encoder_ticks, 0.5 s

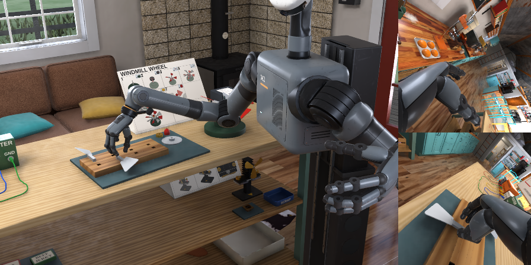R joints 7 38 10 100 52 -77 -21, 558 -421 75, 0 0 -100, 92 39 0, 23, tips 16 27 123, 25 67 125, 6 67 125, -13 40 66. L joints -44 17 83 124 -70 65 -117, 236 530 408, 89 -45 -1, -42 -84 34, 96, tips 17 13 122, 29 -106 124, 6 -107 125, -18 -107 121. Torso joints 678. Base. Camera 623 1163 772, -21 -90 -38, -97 24 -3
2131,2478,2163,3189,2640,1173,1805,23,16,27,123,25,67,125,6,67,125,-13,40,66,1550,2241,2988,3461,1247,2782,719,96,17,13,122,29,-106,124,6,-107,125,-18,-107,121,678,0,0,2048

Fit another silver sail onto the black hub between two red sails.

2130,2472,2157,3184,2634,1185,1801,23,16,27,123,25,67,125,6,67,125,-13,40,66,1550,2241,2988,3461,1247,2782,719,96,17,13,122,29,-106,124,6,-107,125,-18,-107,121,678,0,0,2048
